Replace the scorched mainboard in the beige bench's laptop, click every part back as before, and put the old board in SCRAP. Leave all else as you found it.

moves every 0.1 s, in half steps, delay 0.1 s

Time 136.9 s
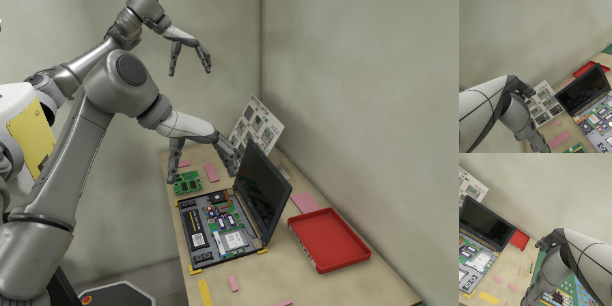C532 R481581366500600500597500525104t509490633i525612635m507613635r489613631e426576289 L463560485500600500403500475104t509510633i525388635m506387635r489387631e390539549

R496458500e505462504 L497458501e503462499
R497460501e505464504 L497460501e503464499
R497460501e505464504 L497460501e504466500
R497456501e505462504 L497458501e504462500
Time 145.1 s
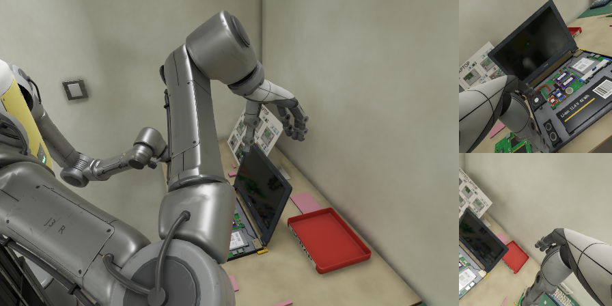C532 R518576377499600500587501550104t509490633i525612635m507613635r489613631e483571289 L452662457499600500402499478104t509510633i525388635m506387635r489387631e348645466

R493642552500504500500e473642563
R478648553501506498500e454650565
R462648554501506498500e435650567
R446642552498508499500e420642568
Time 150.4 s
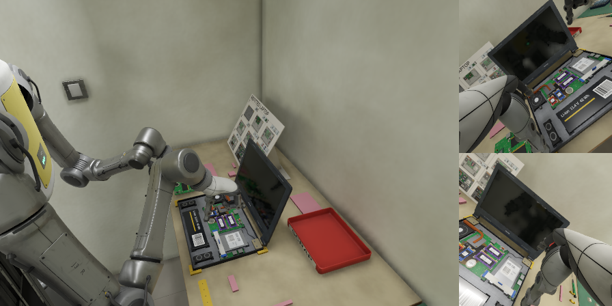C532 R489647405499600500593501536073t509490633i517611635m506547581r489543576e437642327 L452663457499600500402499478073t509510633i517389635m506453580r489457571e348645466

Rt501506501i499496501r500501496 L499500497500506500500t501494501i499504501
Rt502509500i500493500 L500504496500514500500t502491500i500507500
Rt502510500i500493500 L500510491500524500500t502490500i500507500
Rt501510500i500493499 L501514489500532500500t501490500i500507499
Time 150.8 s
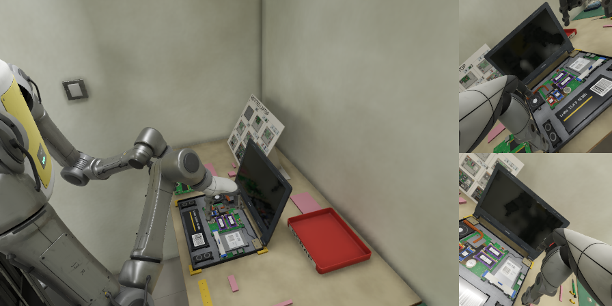C532 R489647405499600500593501536061t510498634i516603636m506547580r489544572e437642327 L452663456499600500401499485061t510502634i516397636m506453580r489457571e348645467

Rt502510500i500492499 L501514487500536500500t502490500i500508499
Rt502510500i500491500 L501514487498536499500t502490500i500509500
R499506506t502510500i500490500 L501516487498538499500t502490500i500510500
R504518515501502498500t502510500i500490500 L501516487498538499500t502490500i500510500
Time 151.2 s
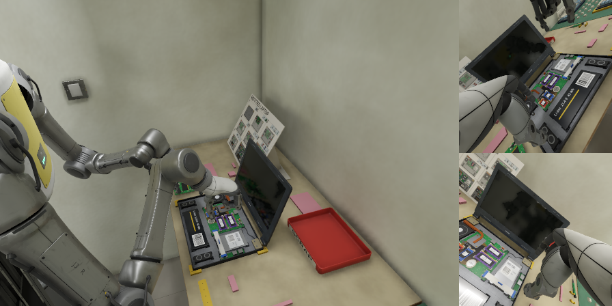C532 R489648406499600500593501536043t512511634i516592636m506547580r489544572e437642327 L453667454499600500401499511043t512489634i516408635m506453580r489457571e347642475

R510532527502502496500t502510500i500489500 L501516487498538499500t500499500i500502500
R513544534502502496500t501509500i500489500 L501516487498538499500t500485498i501515498m500500498r500499499
R514552542503502495500t501507500i500489500 L503516488498538499500t500502500i500502500m501500500r500499500
R516558547503504495500t501507500i500489500 L502516486500538500500t500500501i500502500
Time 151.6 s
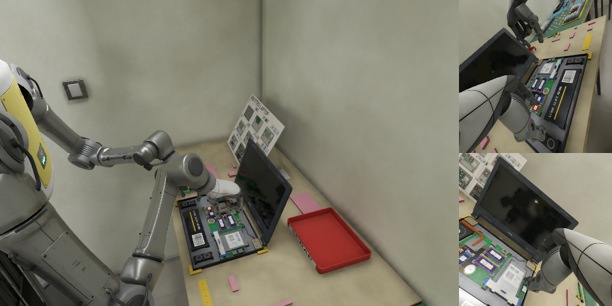C532 R491655412501600500594499535024t514522634i516579636m506547580r489544572e436643329 L454671451499600500407499538026t514478633i517420635m506453579r489456570e349638484

R517560550501504494500t501508500i500489500 L502514486500538500500t499503501m500500501
R517560550503504493500t501509500i500494500 L502514486498538499500
R518560548503502493500t500503500i500497499e503500528 L501516487498538499500
R516558547503502493500t501513496i503484495m500500498r500500498e506498529 L501516487498536499500
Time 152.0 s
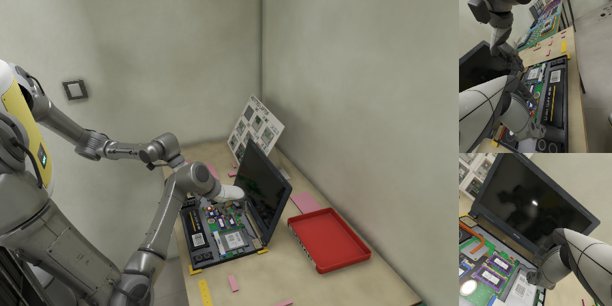C532 R495668422505600501595495532009t515532634i517568636m506547580r489544572e434644335 L455674448500600500421500562029t513481634i516418635m507453580r489456571e353633491

R516552542t500499500i500498500m500499500r500500499 L502516486500538500500t500499500
R514544537504502495500t500501501m500500501e512494526 L502516486500538500500
R509534528t500506499i500497499m500500499e519490515 L504514486500538500500
R507526519502502496500t499498501i499503501m500500499e522490510 L502514486498538499500
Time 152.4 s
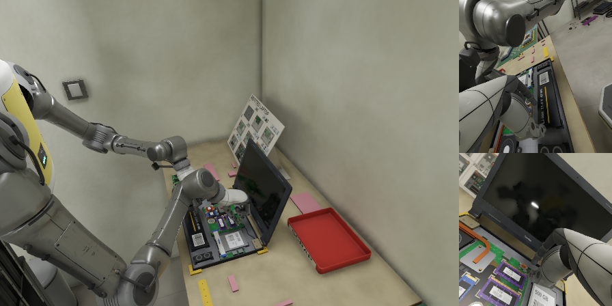C532 R499679431509600502595491531005t516534634i517563635m507547580r489544571e436643341 L455678446500600501441500581029t513480634i516418635m507453580r489456571e360628496

R504514511t500499501m500500501r500500501e516492508 L502514486498536499500
Rm500500501 L501514487499532502500
L501510489499526502500
Ri500501500 L500506491500520500500
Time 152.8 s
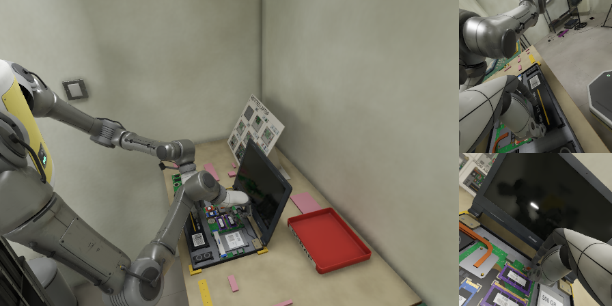C532 R500682433510599502595490530005t516535635i517565636m507547580r489544571e439642342 L456682443500600500464500593028t514480634i516418635m507453580r489456571e368624498

L501502494500512500500
R498498499
hold
hold
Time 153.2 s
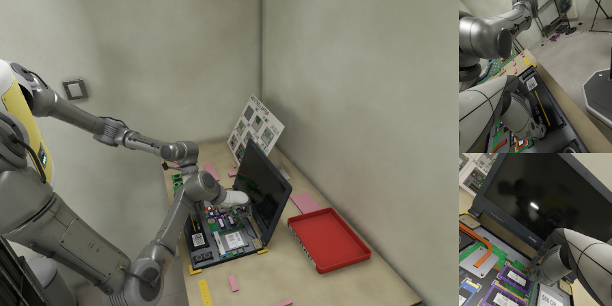C532 R500682433510599503595490530005t516535635i517565636m507547580r489544571e439642342 L456683442500600500471500596028t514480634i516418635m507453580r489456571e371622498

L498498499
hold
hold
L499500497
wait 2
R496504498 L496504498
R495510497 L494510499
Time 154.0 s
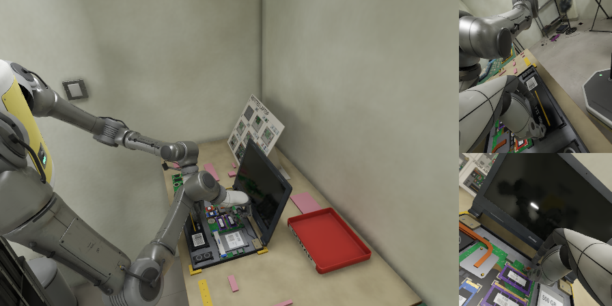C532 R500682433510599503595490530005t516535635i517565636m507547580r489544571e439642342 L456683442500600500470500596028t514480634i516418635m507453580r489456571e371622498

R493512497 L492514498
R495512497500502500500 L492518498
hold
R498510499 L491518500
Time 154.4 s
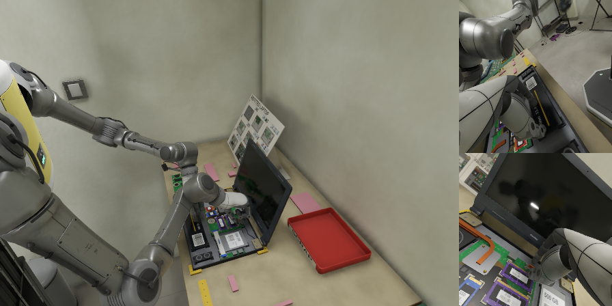C532 R499683433510599503595490530003t516537634i517565636m507547580r489544571e438642342 L456683442501600500471500596029t513481634i516419635m507453580r489456571e371622498

R500510500500500500500 Lt500499500
Rt500497501
Rt500496501
R498506499 L491516500i500499501
R498502499 L491512500t500499500
R498500499t499495501
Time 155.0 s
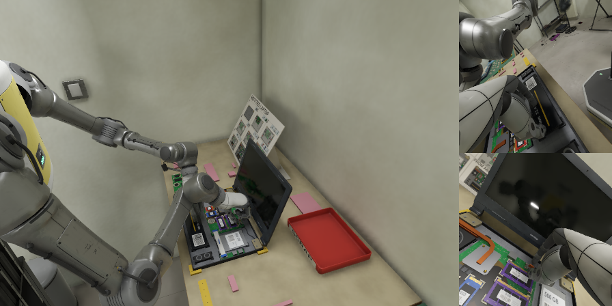C532 R499683433509600503595490530003t516537634i517565636m507547580r489544571e438642342 L456683442501600500471500596029t513481634i516419635m507453580r489456571e371623498

Lt500499500
hold
L492512498502500501500
hold
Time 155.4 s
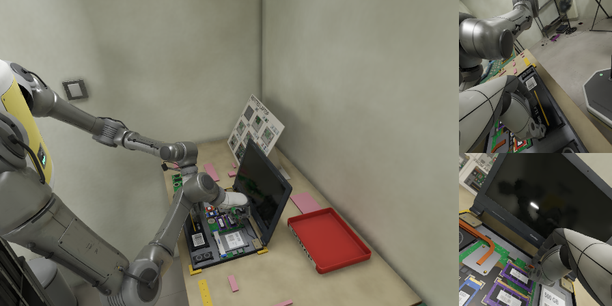C532 R499683433510599503595490530004t516536634i517565636m507547580r489544571e437642342 L456683442501600499471501596028t514480634i516418636m507453580r489456571e371623498

Rt499495501 L494512499
Rt500499501i500498500 Li501500501
Rt501504500i501495500
Ri501495500
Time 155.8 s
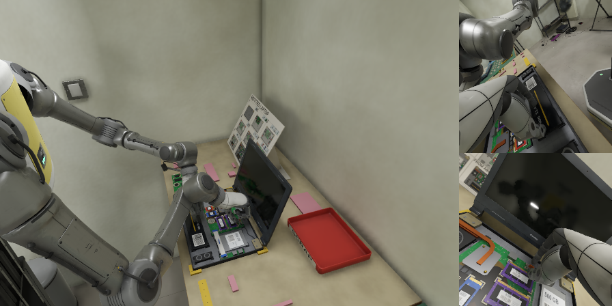C532 R499683433510599503595490529003t516537634i517564636m507547580r489544571e437642342 L456683442501600500471501596028t514480634i516418636m507453580r489456571e370623498

Rt501505500i501494500
Rt501505500i500495500 Li502499500
Rt501505500i500495500
Rt501505500i500499499
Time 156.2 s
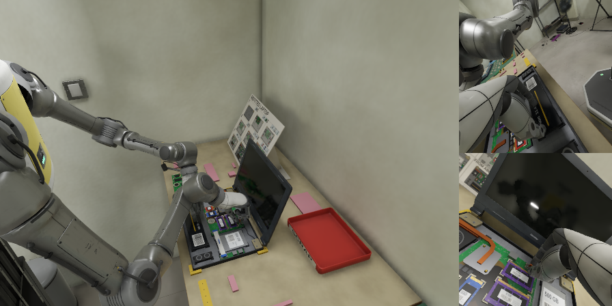C532 R499683433510600503595490529000t517542635i518559636m507547580r489544571e437642342 L456683442501600499470501595028t514480634i516418636m507453580r489456571e370623498

Rt501507497i502490496m500500499r500500499
Rt502518492i504479491m500500497r500500497 Li501500500
Rt503529485i506469483m500500496
Rt504531484i507468481r500500497
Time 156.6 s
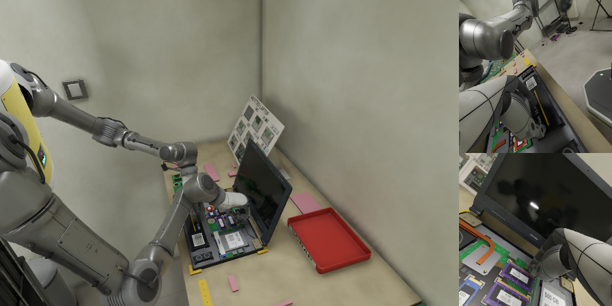C532 R499684433510599503595490529000t518544634i518556636m507547578r489544569e437642342 L456683442501600500470501595029t514480634i517418635m507453580r489456571e370623498

R498496499t504531485i507467482m500500497r500500497
R498494499t504530485m500500497r500500497
R498492499t504530485m500500497r500500497
R498492499t503530485m500500497r500501497 Li500501500
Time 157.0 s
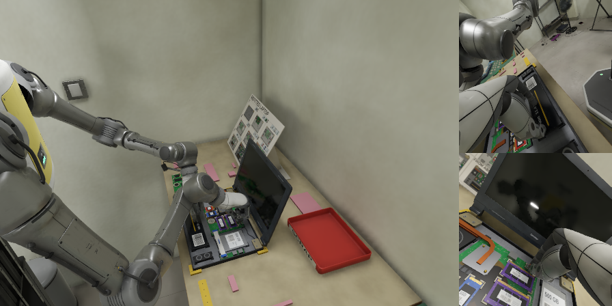C532 R499684433510599503595490529000t518545634i518556636m507547574r489544566e437642342 L456683442501600500470500595029t514480634i517418635m507453580r489456571e370623498

R498490499t503530485m500500497r500501497
R498488499t503530485m500500497r500501497
R498488499t503530485m500500497
R498486499t503530485m500501497r500501498
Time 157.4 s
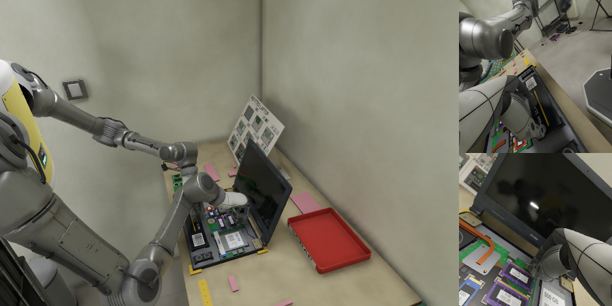C532 R499683433509600503595490529000t518545634i518556636m507547570r489545562e437642342 L456683442501600500470500596029t513480634i516418635m507453580r489456571e370623498

R498482499t503530485
R498484499t503530485r499501499
R498486499t503530485
R498484499t503530485
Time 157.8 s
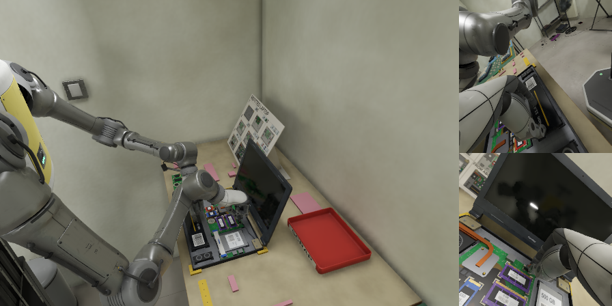C532 R499681433510599503595490529000t518545634i518556636m507548568r489546560e438642342 L456683442501600500471500596029t513480634i516418635m507453580r489456571e371623498

R498488499t503530485
Rt503530485
Rt503530485
Rt503530485i507467481
R498496499t503530485 Li500501501
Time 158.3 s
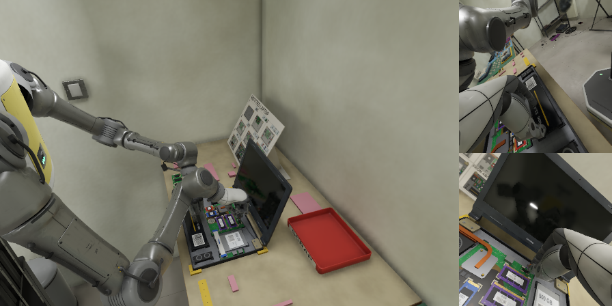C532 R499679433510599503595490529000t518545634i518556636m507548568r488546560e438642342 L456683442501600500471500596029t513480634i516418635m507453580r489456571e371623498

R496494485t503530485
R495492467t504530485 Lt500498500
R492494441t504530485e496504447 Li501501501
R490498425t504530485e492504430
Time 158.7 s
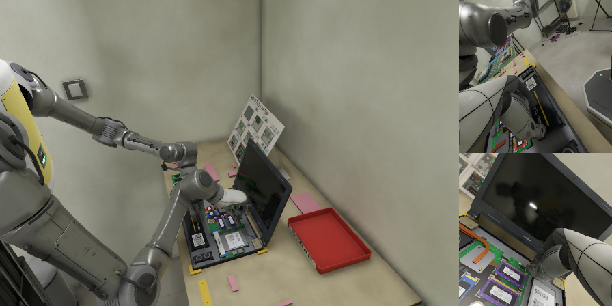C532 R498677427510599503595490529000t518545634i518556635m507548568r488546560e437643336 L456683442501600499471501596028t514480634i516418636m507453580r489456571e370623498

R490504425t504530485 Li501501500
R493506439t504530485
R497514463t504530485
R498524486t504530485
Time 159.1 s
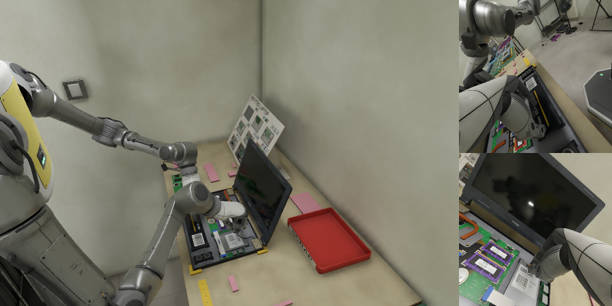C532 R496678414510599503595490529000t518545634i518556635m507548568r488546560e434643325 L456683442501600499470501596028t514480634i516419636m507453580r489456571e370623498

R499524497t504530485
R498514499t504530485
R500506500t504530485
Rt504530485 Lt500499500
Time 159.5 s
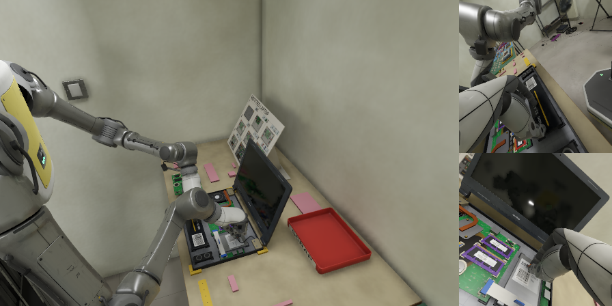C532 R496683414510599503595490529000t518545634i518556635m507548568r488546560e433644323 L456683442501600500470501596028t514480634i516418636m507453580r489456571e370623498

Rt504530485
Rt503530485
Rt502523490i505475488
Rt501508497i502491497 Li500501500
Rt500499500i500501500
hold
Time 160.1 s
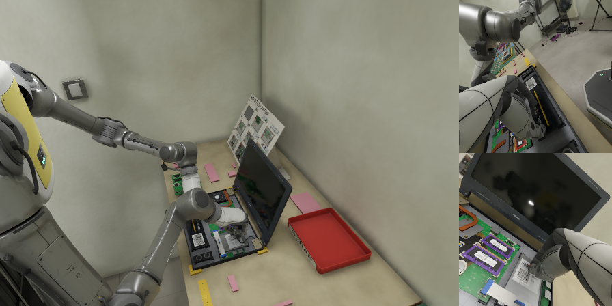C532 R496683414510599503595490529000t518544634i518557636m507548568r488546560e433644324 L456683442501600500470501596028t514480634i516418636m507453580r489456571e370623498

hold
Rt500499500i500500499
Rt500498499i500502499 Lt500499500i501500500
Rt499493500i499508499m500499503r500499503
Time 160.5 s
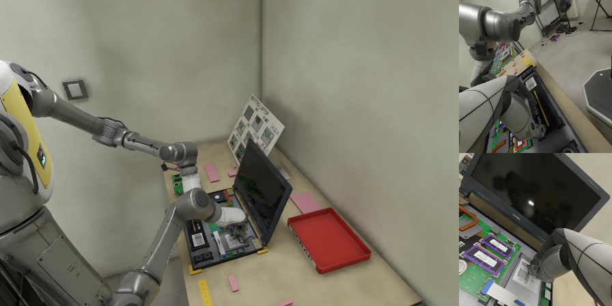C532 R496683414510599503595490529000t517542634i518558635m507548568r488546560e433644324 L456683442501600500471501596028t514480634i516419635m507453580r489456571e371623498

Rt499491500i499509500m500500505r501498506
Rt499495501i499506501m500497506r501497507 Li501501500
R498496499m500499507r500499506 Lt500500499
R498488499m500500506r500500505
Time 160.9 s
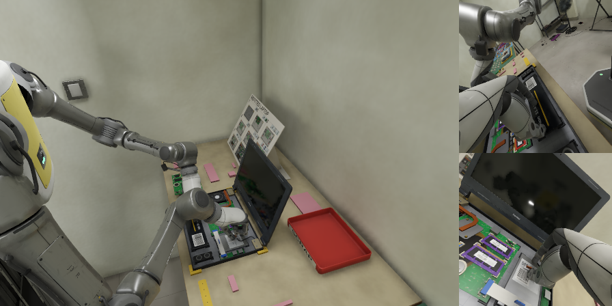C532 R496683414510599503595490529006t516534634i517566635m507547573r489544566e433644324 L456683442501600500470500596028t514480634i516418635m507453580r489456571e371623498

R496478498t500501500i500499500
R486472496m500500502r500500502
R468474492m500500502 Lt500497500i500503500
R443486485e474506479 Lt501492500i501508499m500500497r500500498
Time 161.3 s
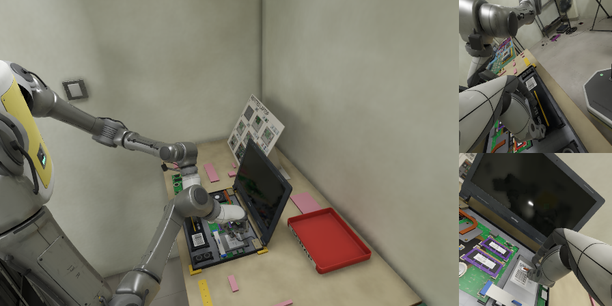C532 R495679413510599503595490529005t516535634i517566636m507547579r489544571e433644323 L456683442501600499470501596029t514480633i516418635m507453580r489456571e370623498

R429496478 Lt501487499i501513498r500500497
R439508481 Lt501487498m500500496r500500497
R459516488 Lt501489499i501506500m500500497r500500497
R480512495 Lt499504501i499489502m500500502r500501503
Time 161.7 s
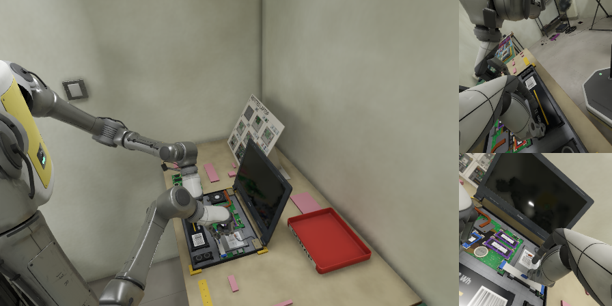C532 R483678410510599503595490529005t516535634i517566636m507547580r489544571e425645318 L456684443501600501471500596020t514477633i517429633m507453577r489456568e371623498

Li499487502m500501504
Lt499506501i498486502
R501500498 Lt499506501i498487502m500500502
Li498487502
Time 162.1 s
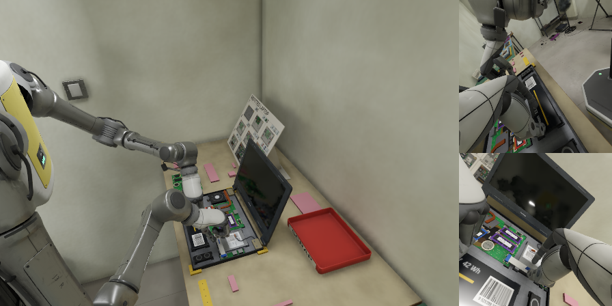C532 R481679409510599503595490529005t516535634i517566636m507547580r489544571e423646318 L456683442500600501471499596022t514478634i517425634m507454579r489457571e371623498

Li498486501
R500500500 Lt499506501i499486501
Lt499506500i499486500
R500500500 Li499489500
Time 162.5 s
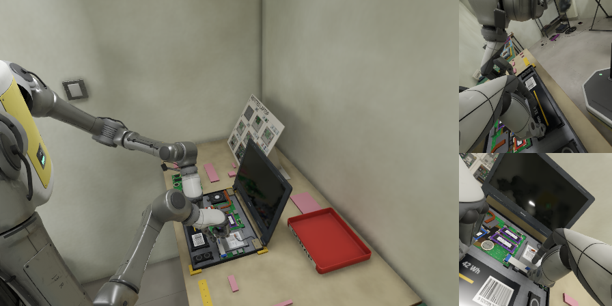C532 R481680409510599503595490529005t516535634i517566636m507547580r489544571e423646318 L456683442501600500471500596027t514479634i516419635m507453580r489457571e371623498

hold
hold
Li500493501
R499504497 Lt499506501i500494501
R499512497500498500500 Li500495501
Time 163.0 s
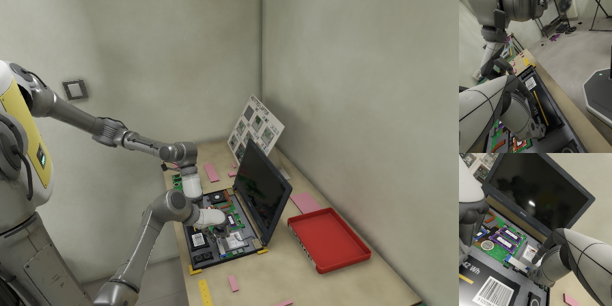C532 R481680409510599503595490529005t516535634i517566636m507547580r489544571e423646318 L456683442501600500471500596030t514480634i516415635m507453580r489457571e371623498

R499516497
R499518497 Li500496501
R498514499
Li500497500
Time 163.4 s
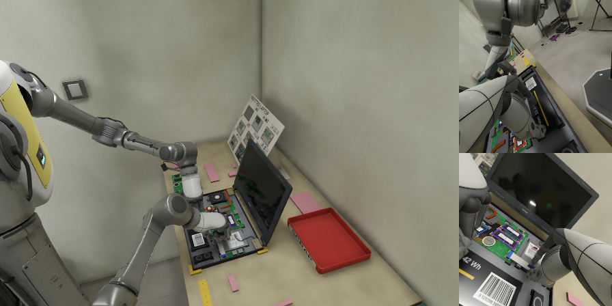C532 R481683409509600503595490530005t516535634i517566636m507547580r489544571e423646317 L456683442501600500471500596030t513481634i516416636m507453580r489457571e371623498

Li500497500
Lt499504500
Lt500503500
Rt500503500i500496500 Li500498501
Rt501505500i501494500
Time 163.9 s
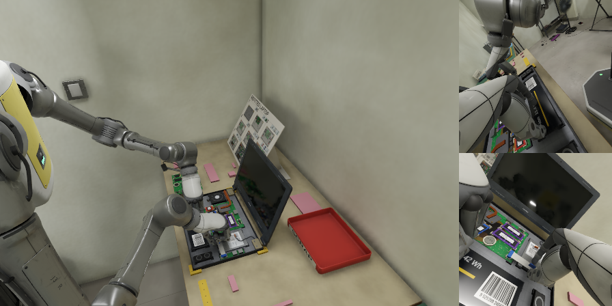C532 R481684409510599503595490530005t516535634i517566636m507547580r489544571e422646317 L456683442501600500471500596031t513482634i516416636m507453580r489457571e371623498

Ri501494500 Li500499500
Rt501505500i501493500 Lt500502500
Rt501506498i501492497 Lt500501500
Rt501507497i501492496m500500498r500500498 Li501500500
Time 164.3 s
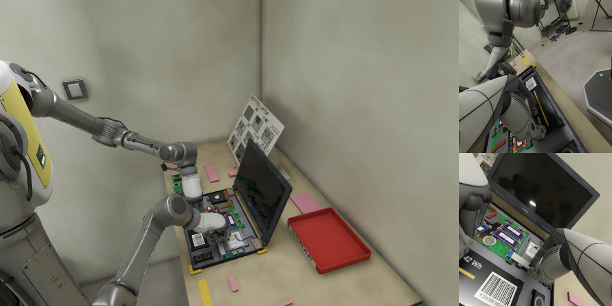C532 R481684409510599503595490530000t517539635i518560637m507547580r489544571e422646317 L456683442501600500471501596031t513482634i516416635m507453580r489457571e371623498

Rt501509498i501490497m500500497
Rt501508498i502490497m500500497r500500497 Li500501500
Rt501509498i502489497m500500497 Lt500499500
Rt501509497i502488496r500501498 Li500502500
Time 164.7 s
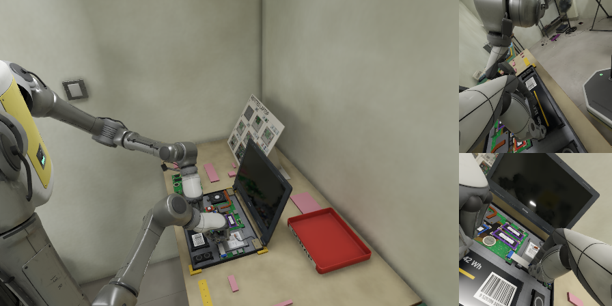C532 R481683409510599503595490530000t517544634i518558636m507547577r489544569e422646317 L456683442501600500470500596031t513482634i516416635m507453580r489457571e371623498

R498500499t501510497i502487495m500500498r500501498
R498498499t501511496i502486494 Li500503500
R498494499t501512496i503485494m500500499 Lt500498500
R498492499t501513495i503484493m500500499r500500499
R498488499t501514495i503483493m500500498 Li501504501
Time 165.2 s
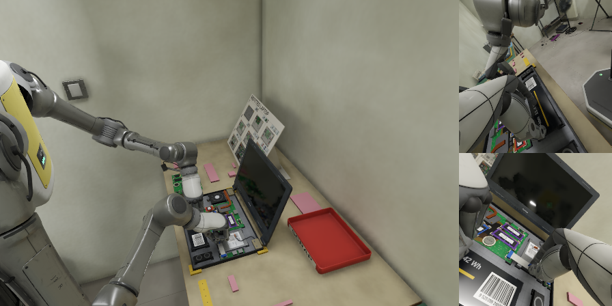C532 R481683409509600503595490530000t518544634i519557636m507547575r489545566e422646317 L456683442501600500471500596031t513482634i516416635m507453580r489457571e371623498

R500484500t501515494i501481492r500500499 Lt501497500
R498482499t501516494i501481492r500500499 Li501504500
R498482499t502518493i497480491r500500499 Lt501497500i501504500
R500484500t503520492i495481491m500501499r500500499
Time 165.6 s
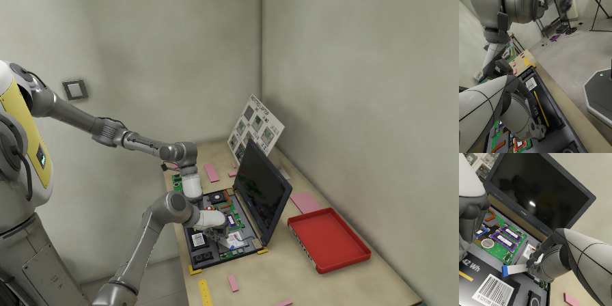C532 R481680409510599503595490530000t518544634i525555635m507547573r489545565e423646317 L456683442501600499471501596029t513481634i516417636m507453580r489457571e370623498

Ri500478489 Li501505500
Rt504522490m500501499r500501499
Rt504524490i504477489m500500499r500501499
Rt504525489i504476488r500501499 Li501506499
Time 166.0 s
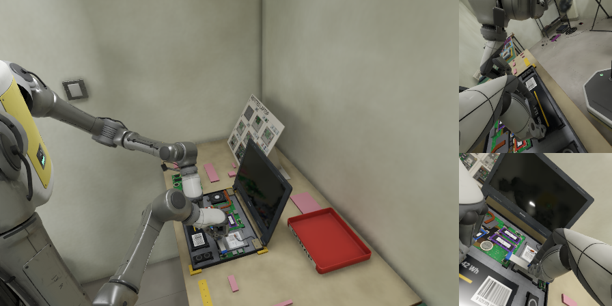C532 R481679409510599503595490530000t517544634i519556635m507548572r489545564e423646317 L456683442501600499471501596029t513481634i516417636m507453580r489457571e370623498

R488496503e501500503
R471492511500502500500t505527488i505474487m500500499r500500499e491504509 Lt501497500
R449490520500504500500t505528487i505473486m500500498e475510521
R423494528500506500500t505529486r500500499e456514533
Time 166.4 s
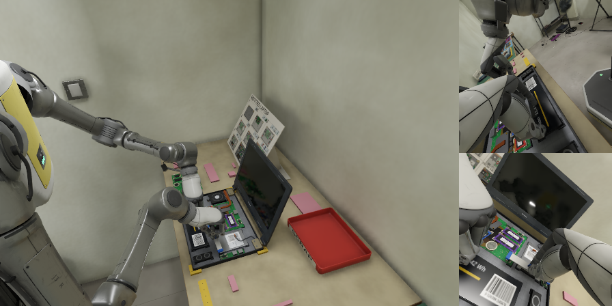C532 R477678410510599503595490529000t517544634i518555635m507548571r489546563e422646318 L456683442501600500470500596029t513481634i516418635m507453580r489457571e371623498

R412498534500508500500t505530486i506472485r500500499e446514537 Lt501496500
R414498533500508500500t505531485i506471484e456512535 Li501506500
R436508525t505532484i506470483m500501499r500501499e488504521
R465522515500502500500e511500505
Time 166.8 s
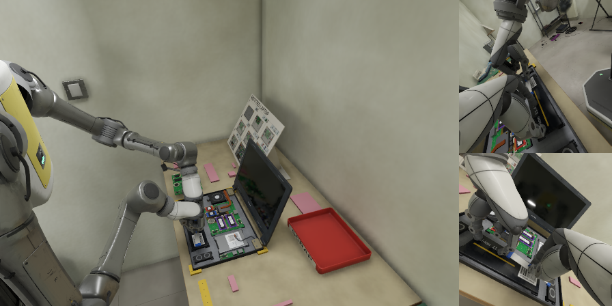C532 R460677417510599503596490524000t517544634i518556635m507548569r489546562e412649325 L456683442501600500471500596026t514479634i517421635m507453580r489457571e371623498

R487528505e510498498 Li500502500
R496522500
R498514499 Li500501500
hold
